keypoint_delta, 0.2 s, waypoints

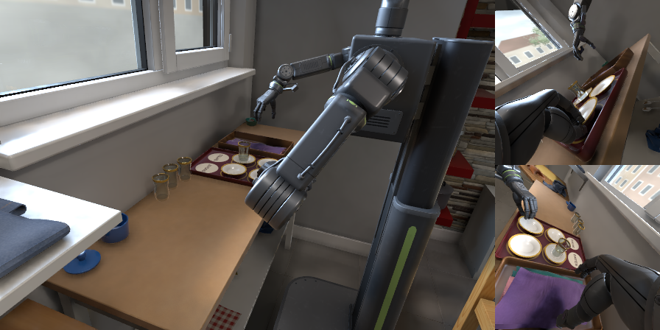R 97 363 1247, 0 100 0, -82 0 -58, 70, tips 13 -2 105, 20 80 106, 6 81 105, -8 34 55, -18 33 50. L 96 488 920, -26 84 48, 39 55 -74, 2, tips 13 -33 104, 17 -46 104, 4 -48 104, -10 -48 103, -23 -46 92. Base. Camera 514, 2 43 90, 100 -5 0

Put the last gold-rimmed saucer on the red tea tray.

R500500500496500498504500503t500500500i500500500m500499500r500500500l500500500 L499500500498498504502503497t501491497i500504498m500500500r500501500l500500500 B500500500
